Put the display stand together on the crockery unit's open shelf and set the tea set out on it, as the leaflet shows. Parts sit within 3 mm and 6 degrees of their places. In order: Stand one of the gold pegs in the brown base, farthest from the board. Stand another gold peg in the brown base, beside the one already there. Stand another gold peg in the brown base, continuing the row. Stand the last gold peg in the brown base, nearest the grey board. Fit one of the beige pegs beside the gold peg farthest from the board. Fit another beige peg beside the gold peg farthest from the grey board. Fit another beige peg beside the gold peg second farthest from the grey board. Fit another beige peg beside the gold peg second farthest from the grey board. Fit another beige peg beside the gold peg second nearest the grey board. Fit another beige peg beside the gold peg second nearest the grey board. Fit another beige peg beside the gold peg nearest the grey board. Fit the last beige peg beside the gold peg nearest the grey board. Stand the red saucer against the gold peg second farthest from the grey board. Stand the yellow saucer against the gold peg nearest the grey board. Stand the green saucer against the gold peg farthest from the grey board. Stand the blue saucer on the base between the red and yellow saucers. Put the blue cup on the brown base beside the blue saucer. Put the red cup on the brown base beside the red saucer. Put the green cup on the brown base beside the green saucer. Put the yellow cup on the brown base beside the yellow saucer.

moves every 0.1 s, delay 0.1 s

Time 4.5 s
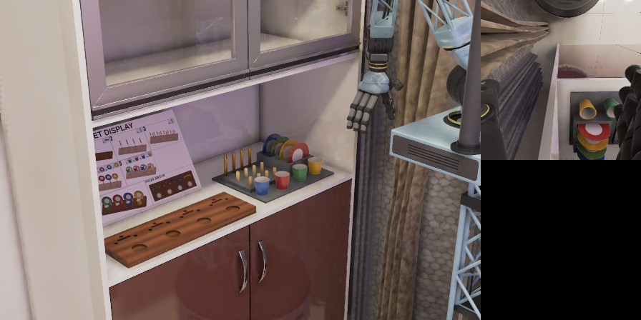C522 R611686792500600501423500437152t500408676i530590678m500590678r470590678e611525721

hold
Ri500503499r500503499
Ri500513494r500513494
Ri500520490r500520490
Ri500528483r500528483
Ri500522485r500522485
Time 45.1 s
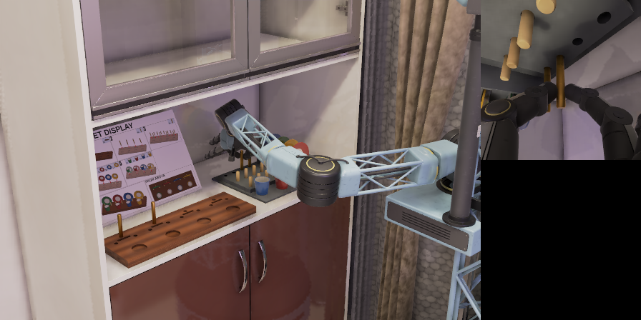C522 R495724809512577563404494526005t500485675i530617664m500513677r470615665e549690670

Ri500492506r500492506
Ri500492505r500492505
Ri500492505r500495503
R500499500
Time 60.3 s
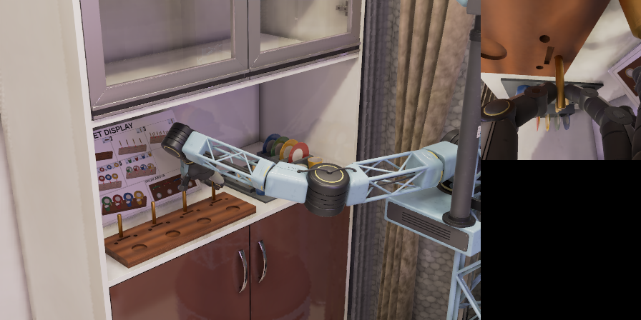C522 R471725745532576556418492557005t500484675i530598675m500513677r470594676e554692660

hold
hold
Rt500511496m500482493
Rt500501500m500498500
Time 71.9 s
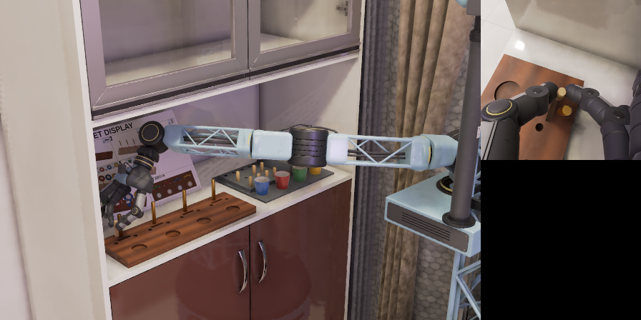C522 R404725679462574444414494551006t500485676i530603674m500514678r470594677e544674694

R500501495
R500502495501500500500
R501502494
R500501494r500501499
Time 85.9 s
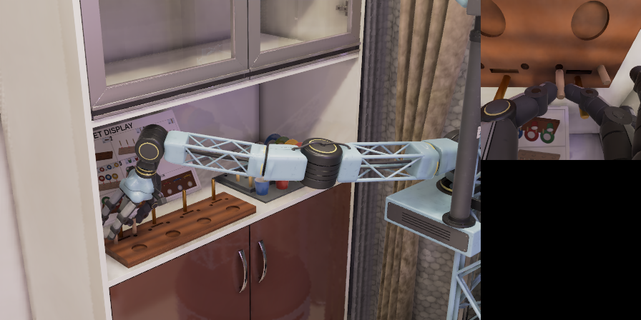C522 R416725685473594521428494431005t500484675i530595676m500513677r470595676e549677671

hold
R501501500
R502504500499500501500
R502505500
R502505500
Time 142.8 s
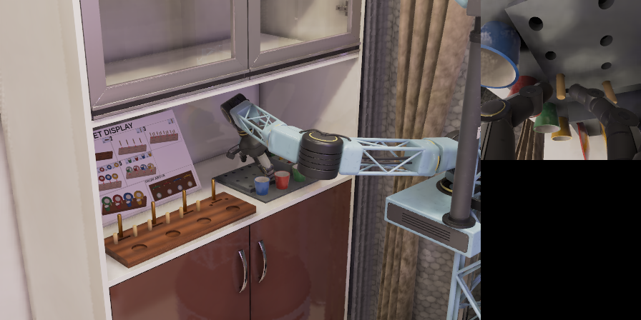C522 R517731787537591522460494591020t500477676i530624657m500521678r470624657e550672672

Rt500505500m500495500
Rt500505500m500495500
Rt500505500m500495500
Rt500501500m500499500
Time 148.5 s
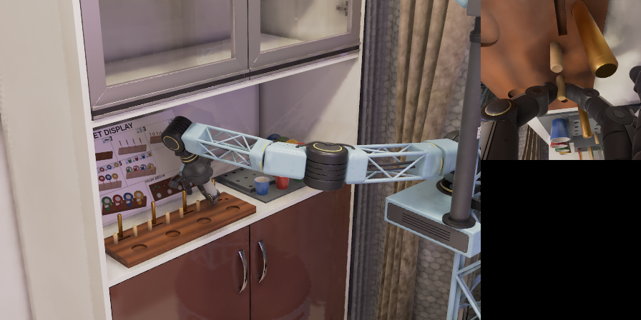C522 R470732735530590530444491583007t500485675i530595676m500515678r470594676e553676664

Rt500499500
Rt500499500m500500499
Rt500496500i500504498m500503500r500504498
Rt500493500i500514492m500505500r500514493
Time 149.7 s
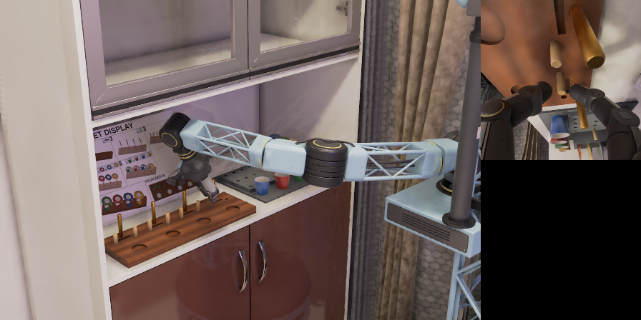C522 R468727733531590531444491583021t500476676i530624658m500521678r470624658e552673666

R498472514500502496500r500502498e492492526
R506474530500503494500e491486532
R515479539501504494500e493482528
R523489542501504496500t500501500m500499501e498488513
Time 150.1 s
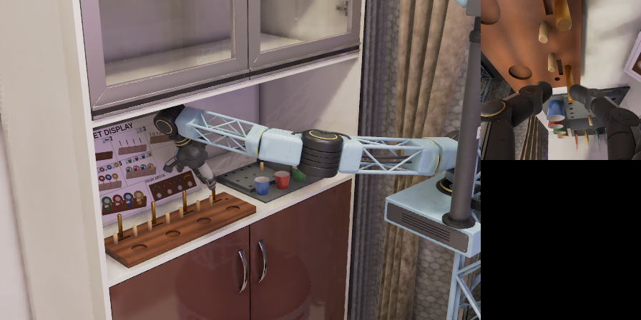C522 R469716741537588530446494584021t500477676i530625657m500521678r470622659e549667677

R529499541500503498500e502494499
R535506541500502500500e504498489
R538508543500502502500e504499488
R536507545500501502500e502497495
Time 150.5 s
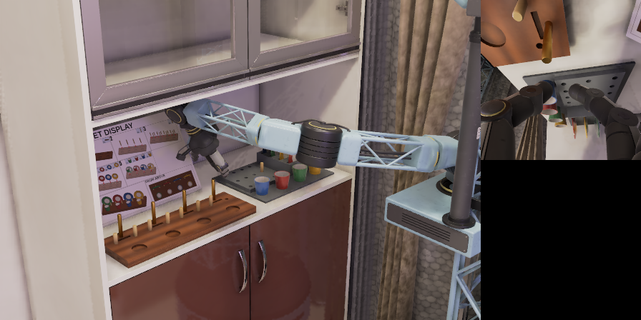C522 R482716759540587528450495587019t500477676i530625657m500520678r470622659e550665675

R533504547e500497502
R531503549500500501500e498498508
R530503550500500501500e496498514
R529504551500500502500e496497516
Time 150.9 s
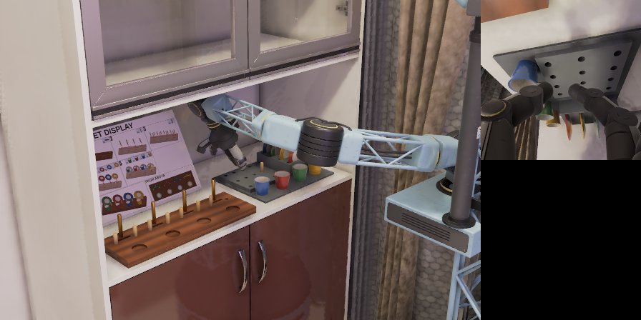C522 R495718779538589527451495587019t500477676i530625657m500520678r470622659e550663678

R528506549500500502500e495498518
R525508543499500502500e495499519
R522511536499500502500e496500516
R516512525
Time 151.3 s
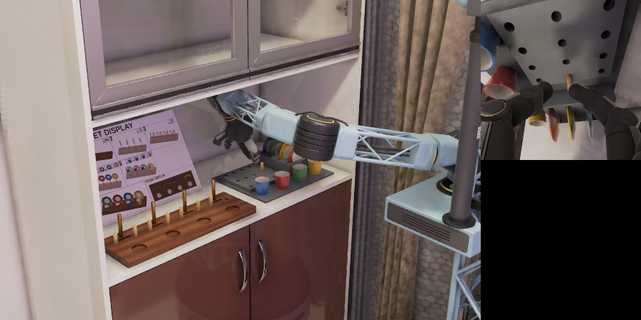C522 R508722800535590525451495587019t500477676i530625657m500520678r470622659e548662686

R511510514501500501500
R504506505
hold
hold
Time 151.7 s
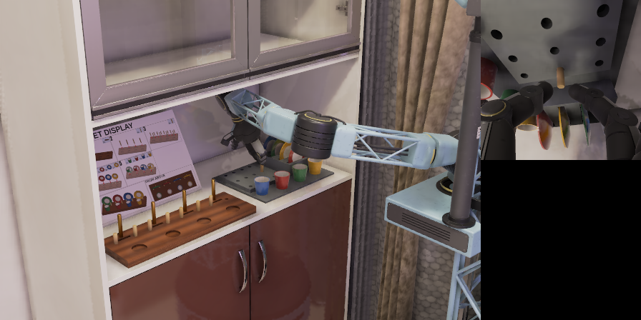C522 R510725804534591525451494587019t500477676i530625657m500520678r470622659e547663688

R502505502
R505510504
R506513505
R505512504
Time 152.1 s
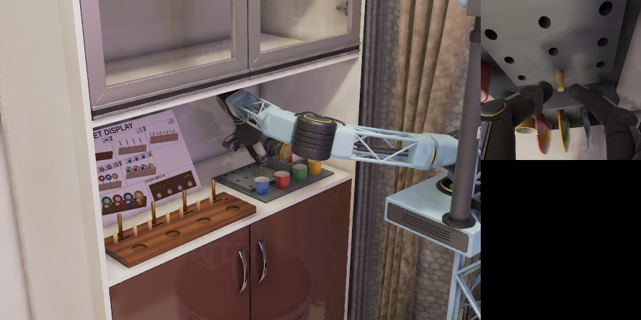C522 R512728805534590525452494587019t500477676i530625657m500520678r470622659e547664688

R504510503e498507501
R503508502e499507499
hold
hold
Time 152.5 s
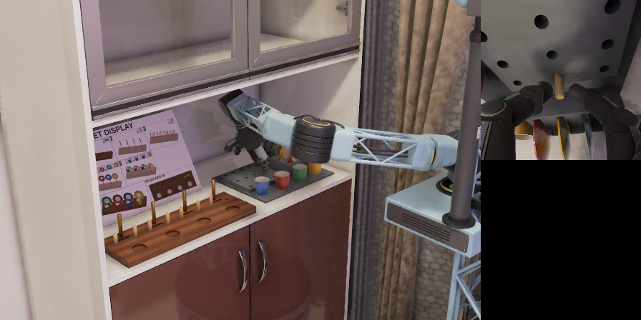C522 R513731806534590525451494587019t500477676i530625657m500520678r470622659e547666688

Rt500502500m500497500r500502498
Rt500506500m500494500
hold
Rt500506500m500494500
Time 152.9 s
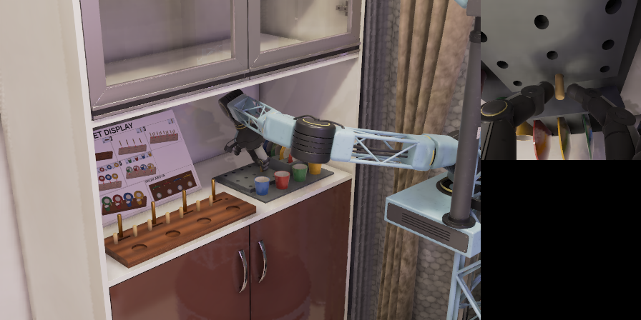C522 R513731806534590525451494587010t500482676i530625657m500515679r470622660e547666688

Rt500506500m500494500
Rt500504498m500492497
Rt500512494i500496503m500480490r500499500
Rt500519490i500493506m500469483r500496503
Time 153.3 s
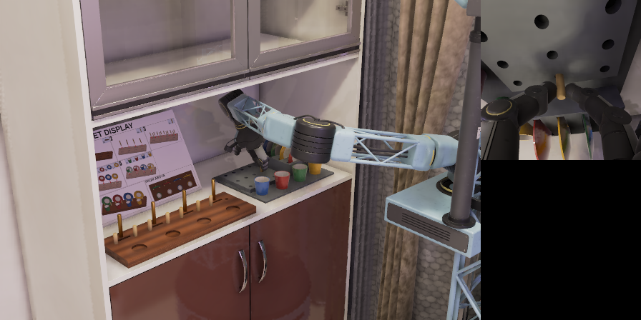C522 R513731806534590525451494587006t500483676i530624658m500513678r470621661e547666688

Rt500521489i500492506m500468482r500493506
Rt500521490i500492506m500468482r500494504
Ri500492506r500495503
Ri500492505r500496503
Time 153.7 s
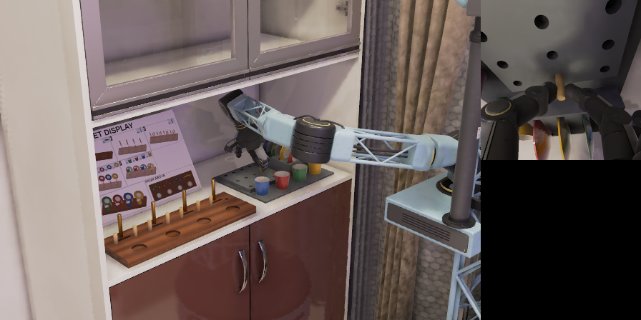C522 R513731806534590525451494587005t500485675i530613666m500513678r470610668e547666688

Ri500492505r500492505
R500499500i500492505
R500494500i500492505r500497502
R500487500i500492505r500497501
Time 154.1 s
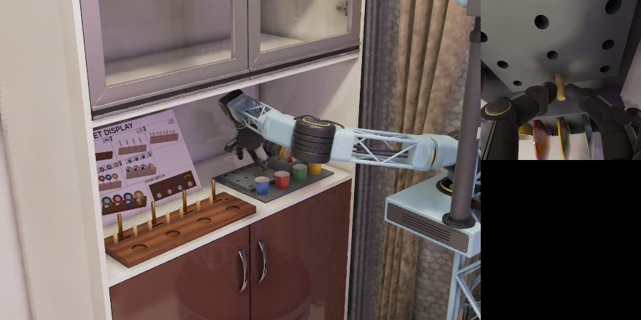C522 R513731806534590525451494587005t500485675i530604672m500513678r470604672e547666688

R500482498i500493504
R498481495
R492480485r500496502e503493493
R486479474r500495503e504495487
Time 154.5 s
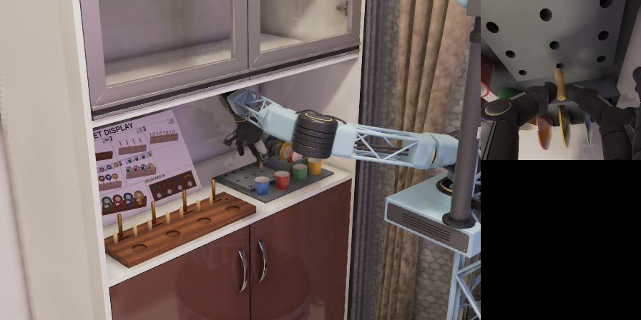C522 R512723803534591525451494587005t500485675i530598675m500513678r470601673e548662686

R480484461e505497481
R476489454e506498478
R474495451e506501478
R474499450e506504478
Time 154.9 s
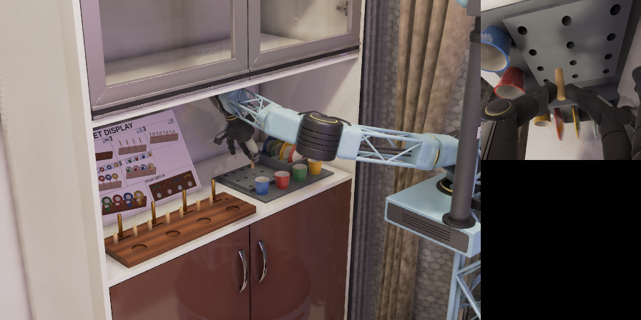C522 R502717785534590526451493587005t500485675i530598675m500513678r470597676e551661677

R475500451e505504481
R474499451e505502484
R474501450499501500500e505502486
R475504451e504504488
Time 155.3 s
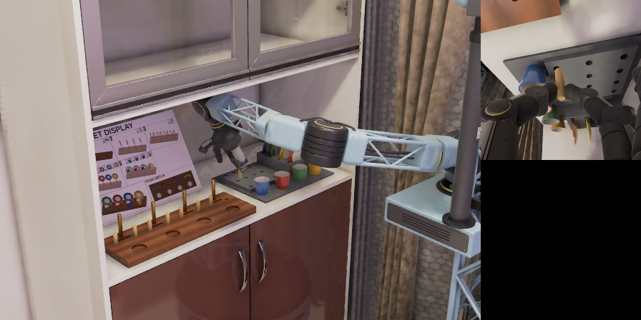C522 R489718761535590526452494588005t500485675i530598675m500513678r470597676e553663669

R477509457e502508490
R481514464
R487517476
R493515486
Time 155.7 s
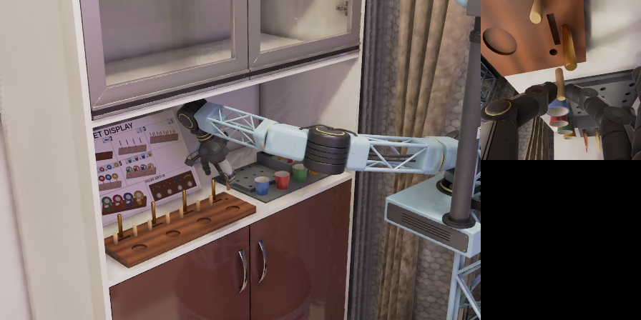C522 R482723748535590525452494588005t500485675i530598675m500513678r470597676e554666665

R497509495
hold
hold
hold
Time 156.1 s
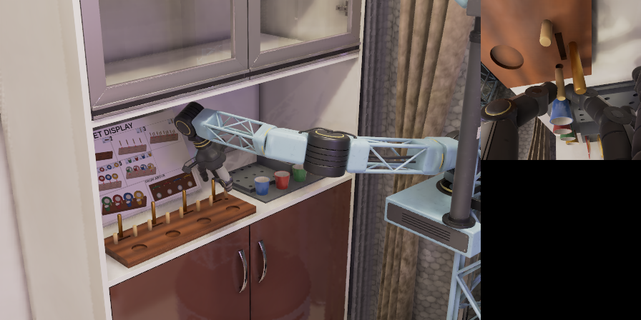C522 R482725747535590525452494588005t500485675i530598675m500513678r470597676e554667665

R501501500501500501500
R501504500503500501500
R502505499504500502500
R501505500503500502500
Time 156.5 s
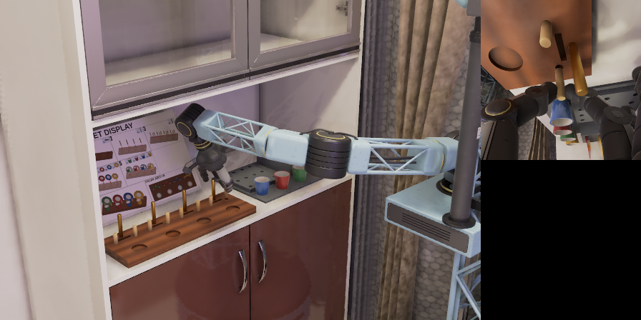C522 R482727747533590528452490587005t500485675i530598675m500513678r470597676e555669662

R501505501
R500506501
R500506500
R501506500
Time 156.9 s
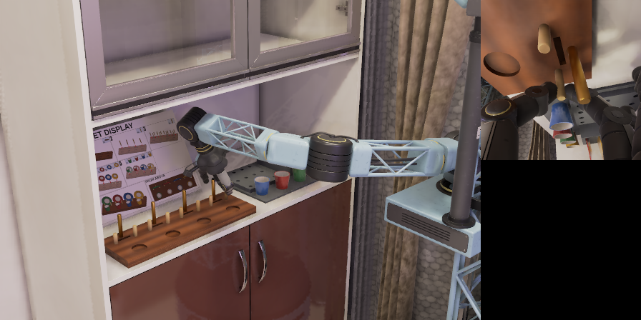C522 R482729747533590529452489587005t500485675i530598675m500513678r470597676e555670661

R501506500e498509499
R500506500e499508499
R500505500
R501504500
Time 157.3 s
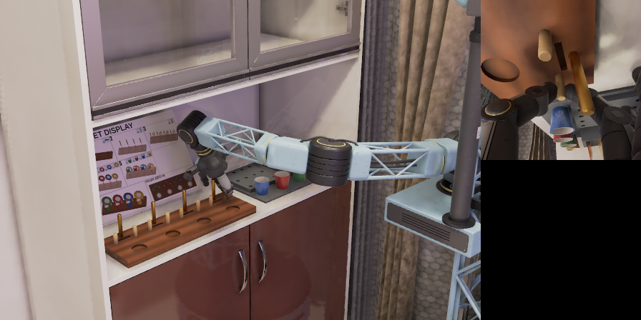C522 R482732747533590529452489587005t500485675i530598675m500513678r470597676e555672661

hold
hold
hold
R500500500
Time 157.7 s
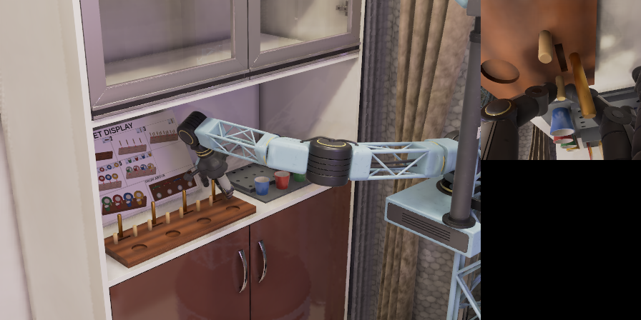C522 R482732747532590529452489587005t500485675i530598675m500513678r470597676e555672661

hold
hold
hold
hold
hold
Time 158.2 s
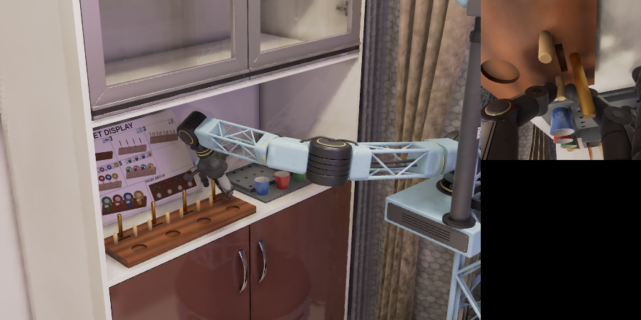C522 R482732747532590529452489587005t500485675i530597676m500513678r470596676e555672661

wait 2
Rt500515493i500499500m500474487r500500499
Rt500505498m500491496r500500499
Rt500499500i500501500m500500501r500501500
Ri500501500m500501500r500501500
Rt500499500
Rt500499500m500500499
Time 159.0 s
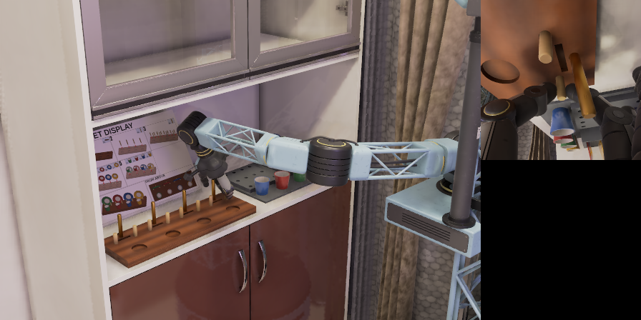C522 R482732747532590529452489587009t500483675i530598676m500516679r470597676e555672661

Rt500497500m500502499
Rt500494500i500509495m500506499r500509495
Rt500493500i500515491r500516490
Rt500496500i500515490m500504500r500520487
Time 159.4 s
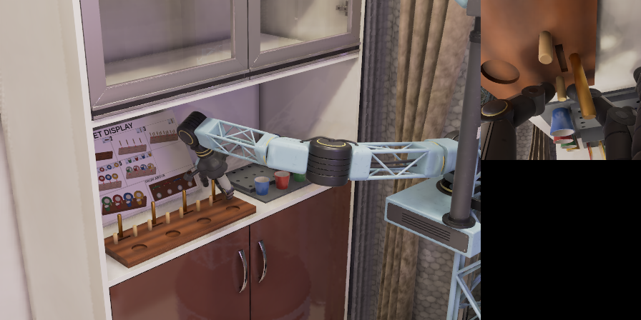C522 R482732747532590529452489587018t500478675i530605672m500520678r470604672e555672661

R500498500t500499500i500514490m500501500r500516489
R498495499i500513490r500513491
R496490498i500510492r500508494
R495487497i500506495
